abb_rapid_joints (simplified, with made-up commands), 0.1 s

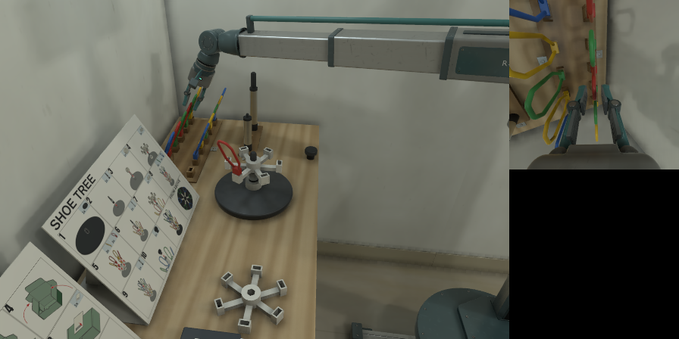R joints 20 84 245 247 9 -62 68, 1031 -323 156, 40 0 -92, 92 -1 40, 24. Torso joints 705. Base. Camera 652 834 749, 12 -80 -59, -99 -14 -1
MoveAbsJ [20.0,84.0,244.8,247.4,9.0,-61.9,67.8], v10, fine, tool0;
g_MoveTo 24.0;
Set_torso [705.2];
Set_base [0.0,0.0,0.0];

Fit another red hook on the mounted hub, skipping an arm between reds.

MoveAbsJ [19.9,83.4,246.9,249.4,9.0,-61.3,67.7], v100, fine, tool0;
